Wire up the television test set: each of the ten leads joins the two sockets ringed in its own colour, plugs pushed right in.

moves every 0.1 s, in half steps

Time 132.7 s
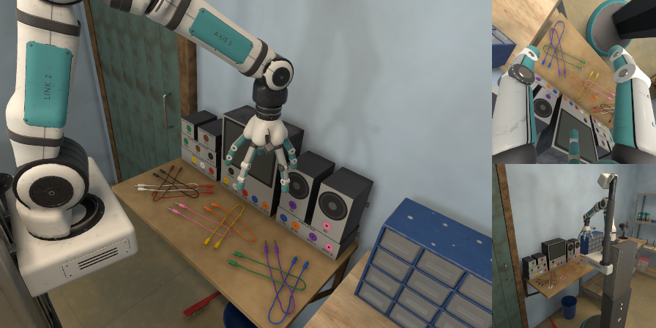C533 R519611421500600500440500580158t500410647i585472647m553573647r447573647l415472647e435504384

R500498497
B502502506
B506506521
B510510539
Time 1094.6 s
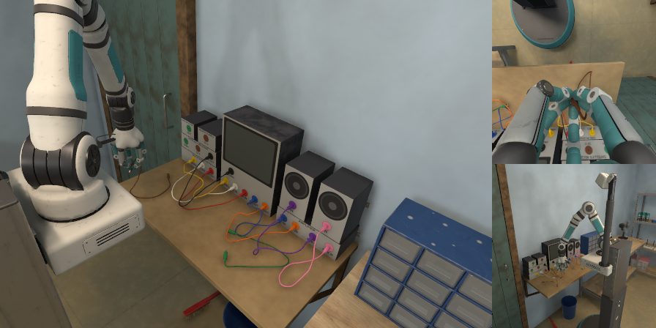C533 R411661485500600500513500599015t500484643i509497646m508512645r489513645l487496646e413513429

R543538467500454500500
R542534468500450500500
R540534470501450499500
R540536472501450499500
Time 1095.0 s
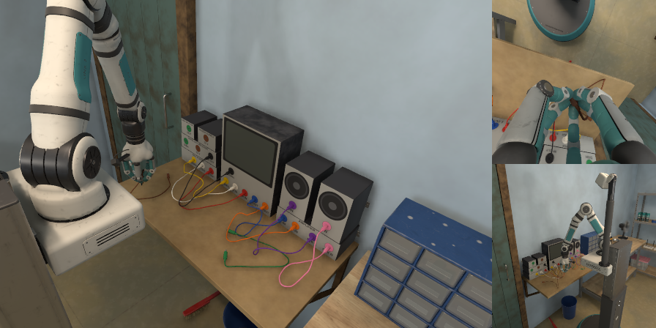C533 R421669479500600500476500597015t500484643i509497646m508512645r489513645l487496646e418515434

R542536474499450499500
R543536475499450499500
R543536475500450500500
R544538474500452500500
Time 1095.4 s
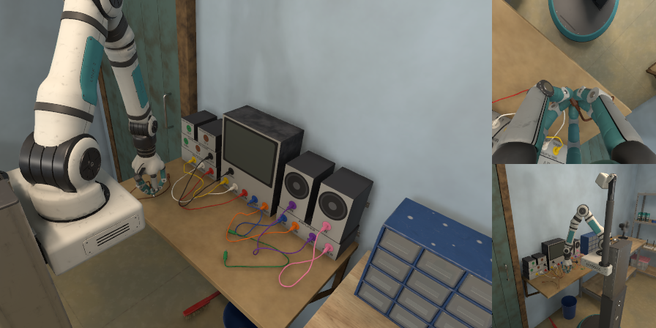C533 R430678474500600500441500581015t500484643i509497646m508512645r489513645l487496646e424519439

R547540474500456500500
R550542474501462499500t500513493i474509479m485479482r516479483l527509480
R553546474501468499500
R553548474500476500500
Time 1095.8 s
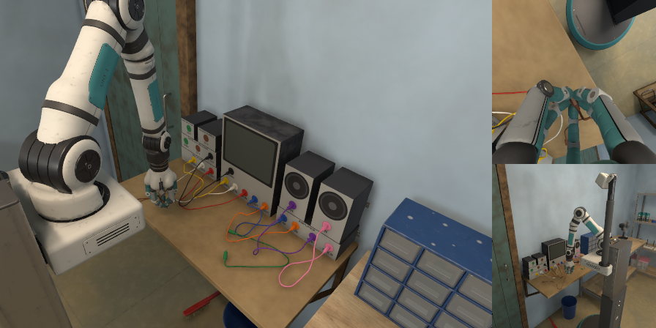C533 R441688469500600500420500560015t500484643i509497646m509510645r489513645l487496646e434526445

R553548474500486500500
R556546474
R556542474
R549530478
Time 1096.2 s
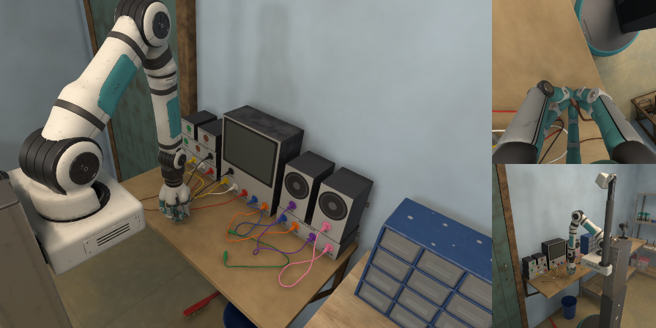C533 R453698464500600500417500555015t500484643i509497646m509510645r489513645l487495646e446535449

R539516482
R527504488
R514498492
R504504496
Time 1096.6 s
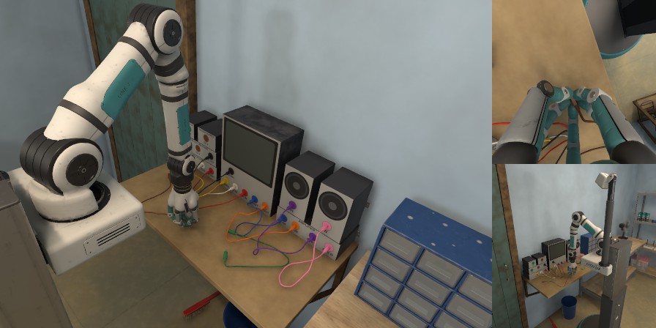C533 R460701462500600500417500555015t500484643i509497646m509510645r489513645l487495646e451537448

R500512497
R501514499
R501512499
hold
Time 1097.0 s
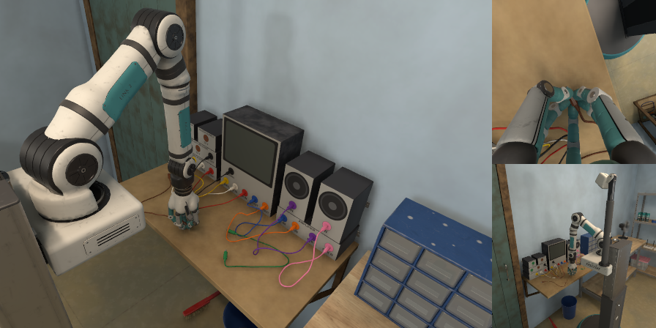C533 R460704462500600500417500555015t500484643i509497646m509509644r489513645l487495646e453540450

R500500497
hold
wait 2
R501496499500498500500
R503494500500492500500
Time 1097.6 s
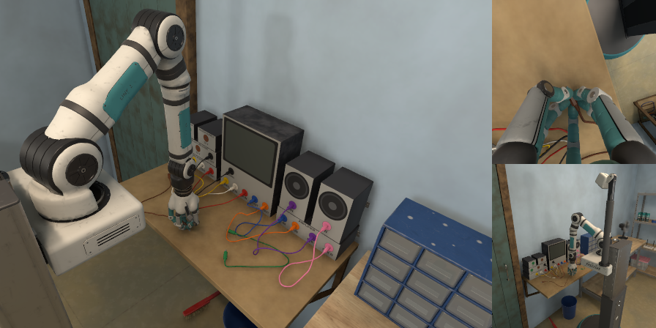C533 R460704462500600500416500555014t500484643i509497646m509509644r489513645l487495646e453540450

R504492501500480500500
R507490502500468500500
R510490502500458500500
R510492502500450500500
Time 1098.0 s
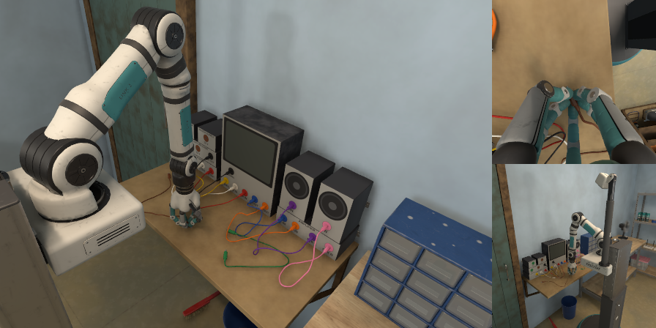C533 R461702463500600500406501534014t500484643i509497646m509509644r489513645l487495646e453539449

R511492500500446500500
R514492500500446500500
R518494502500452500500
R524494502500462500500
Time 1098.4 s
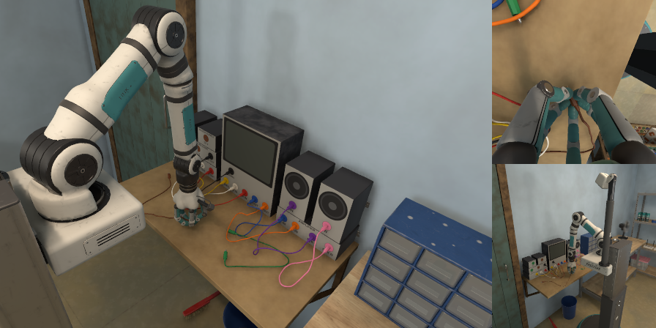C533 R465701463501600500400501495014t500484643i509497646m509509644r489513645l487495646e454538447

R527496502501478501500t500514492m484483484l528509479
R527496502
R518496499
R510498499
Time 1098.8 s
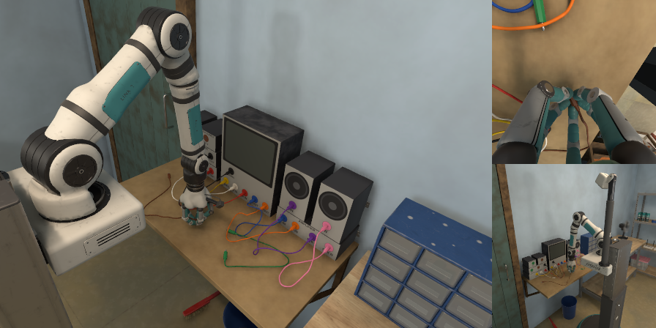C533 R470700464500600500401500485014t500484643i509497646m509509644r489513645l487495646e457538445

R503506500
R500514497
R500514497
R500512497
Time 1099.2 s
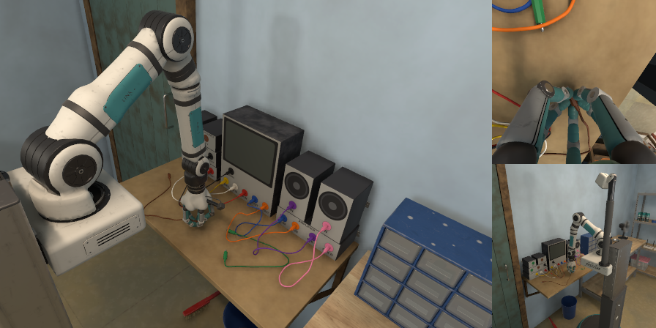C533 R470703465500600500401500485014t500484643i509497646m509509644r489513645l487495646e458541447

hold
hold
hold
hold
Rt500507496i486505491m491491493r509489493l515505491
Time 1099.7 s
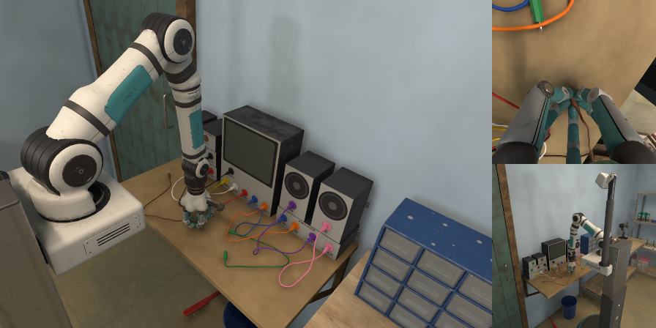C533 R470704464500600500401500486014t500484643i509497646m509509644r489513645l487495646e458542447

Rt500501500i499500500m500499500r500499500l501500500
Rt500499500i501500500m500501500r500501500l499500500
Rm500500499
Rt500499499i500500499m500500499r500500499l500500499
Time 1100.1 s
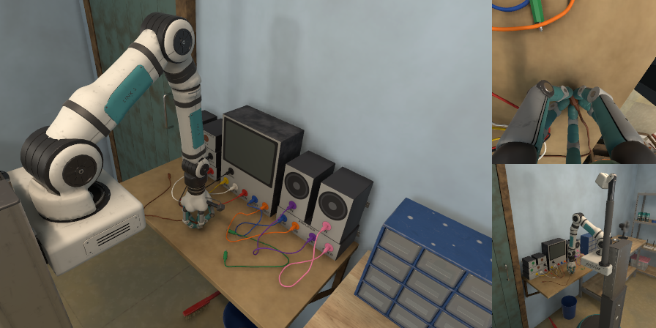C533 R470704464500600500401500486018t500483644i511496647m510511645r487514646l485495647e458542447

Ri501500499m500501499r500501499l500500499
Rt500495500i505499499m503504499r498504499l495498499
Rt500492502i511497500m505510501r496507501l490497500
Rt500492502i513496500r497507501
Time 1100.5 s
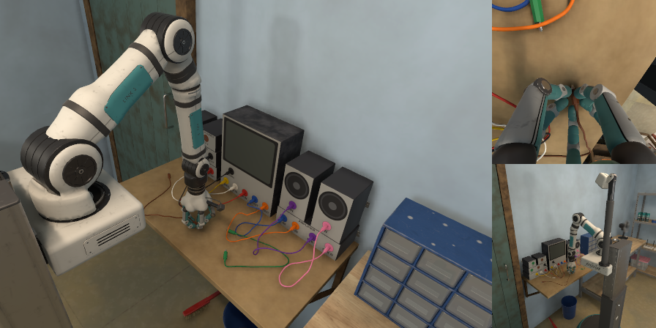C533 R470704464500600500401500486026t500478644i515495646m512514644r486517645l481494646e458542447

Rt500495502i510497501r499504501
Rm501503501r500501501
Rt500500501
R500496497
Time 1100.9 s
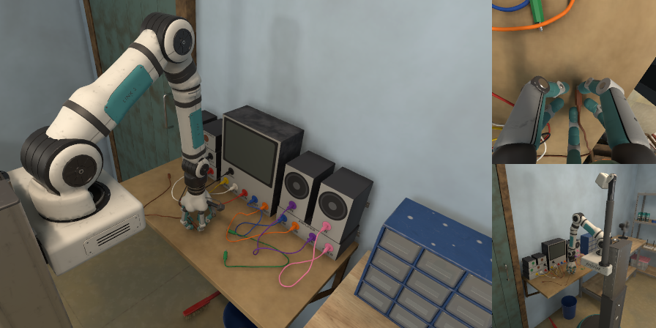C533 R470704464500600500401500486037t500473646i524492646m515521646r484521646l475492647e458542447

R500494497
R500490497
R500484497
R500472497
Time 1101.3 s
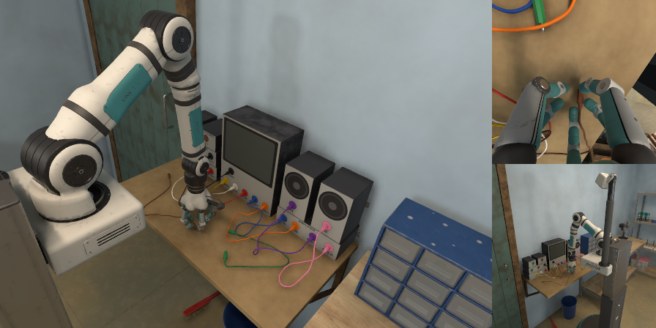C533 R470702465500600500401500486036t500474646i525492646m515521646r484521646l475492647e457540446

R500458497
R499448496
R500444497
R500456497
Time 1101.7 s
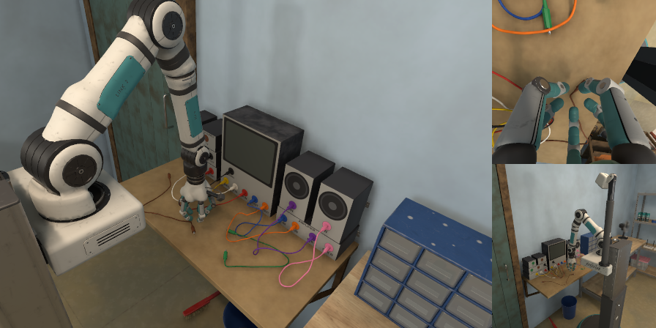C533 R470691464500600500401500486036t500474646i525492646m515521646r484521646l475492647e453531440

R500480497
R500496497
hold
hold
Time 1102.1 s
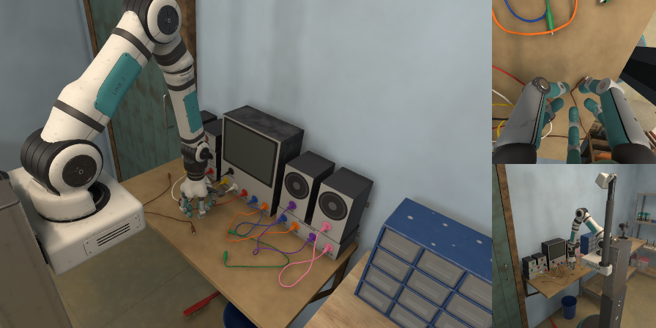C533 R470689464500600500401500486036t500474646i525492646m515521646r484521646l475492647e452529439

hold
R499498499501502499500t500503500i497501500m499498500r502498500l504501499
R499498501501508499500t500506500i494502500m497495500r504495500l507503499
R493498507504522496500t500509500i491503500m495493500r506492500l505502500
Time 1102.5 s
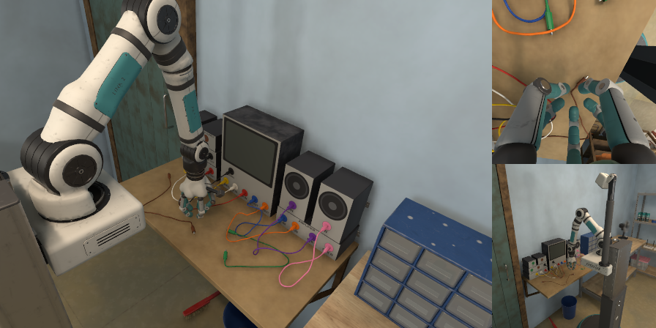C533 R470689465501600501401501488032t500477646i523493647m514519646r486519647l478493646e452529439

R487500512507536496500t500504500i495501500m498497500r503496500l504502500
R481500518510546496500t500504500i495502500m497497500r503496500l504501500
R478500524513552496500t500501500i499500500r501499500l503501500
R478500524513548499500t500505498i492503496m495494497r505493496l507502497
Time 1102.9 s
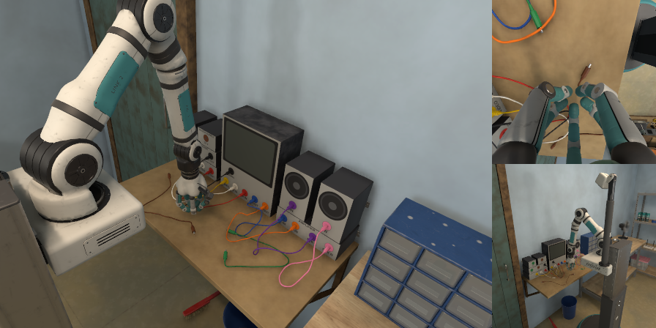C533 R466689469505600507402504521020t500483646i516495647m511515646r490514647l483494647e448529441

R480500522511542500500t500501500i498500500m500499500r501499500l501500500
R483500519511538500500t500501499i498501499m499498499r502498499l502501499
R486500517511532500500t500508496i489503494m494491494r507491494l511504494
R486500514510526502500t500500501i501500501m500500501r499501501l500500501
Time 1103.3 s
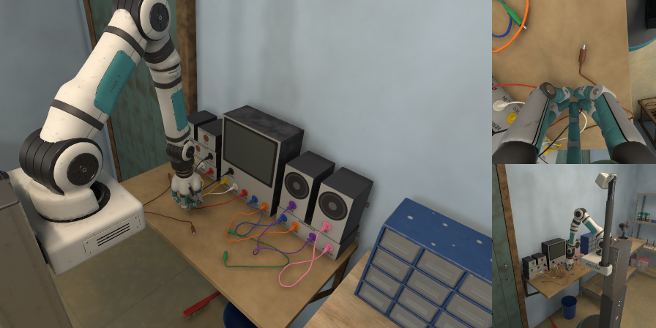C533 R463690475508599514413500549010t500486645i511496644m508511644r493510645l487496644e446529443

R486500514507524502500t500502499i496502498m498497498r503496498l504501498
R486500514507526502500i498501499m499499499r501498499l502501499
R483500519511532503500t500498501i504499502m501502502r498503502l497499502
R478500521514538506500
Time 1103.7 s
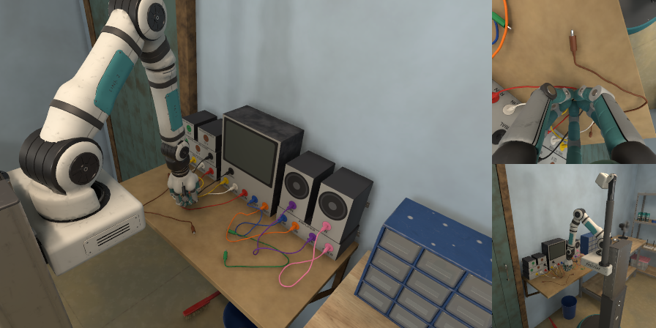C533 R459690479509598518425495566010t500487645i511497645m508511644r493509645l488496645e443530445

R477500525515542507500
R475500526518544510500
R475500526518546513500
R474500528518548516500
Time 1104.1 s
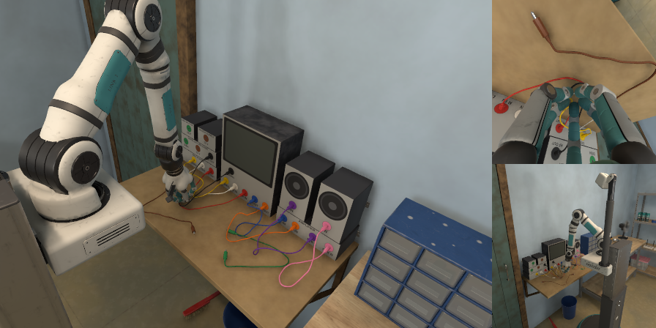C533 R454690485510596527452481586015t500485646i515495647m509513647r491512647l485495647e440531448

R475500529519548517500
R477502528518546519500
R478502526517546523500
R477500528518546524500
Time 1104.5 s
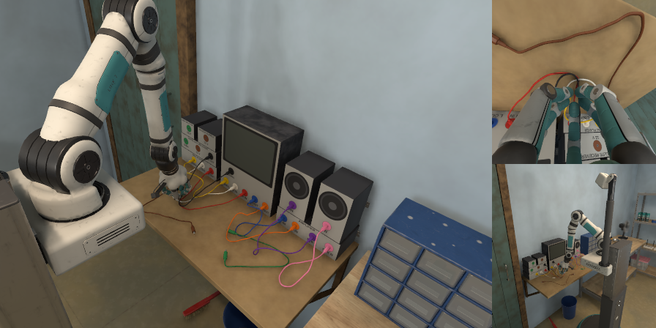C533 R448691492507593536489465593015t500484646i515495647m509513647r491512647l485495647e437533450

R478500529516544526500
R480502528516544529500
R480502528515544530500
R478502526514544531500
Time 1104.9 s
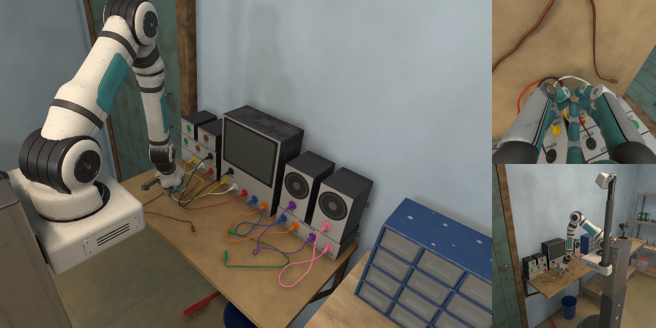C533 R443692500502589546528456585015t500484646i515495647m509513647r491512647l485495647e436536453

R478502526512544533500
R480502528513542534500
R482502528512542536500
R484502527511542537500
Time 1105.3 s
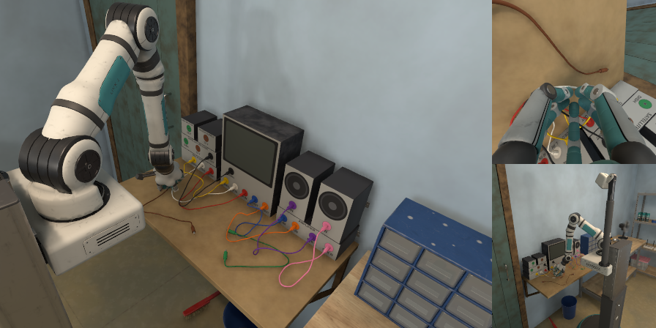C533 R439692507496584554564461566015t500484646i515495647m509513647r491512647l485495647e436539456

R484504527509540538500
R485504528509538541500
R488506528508538543500
R490506530505538543500
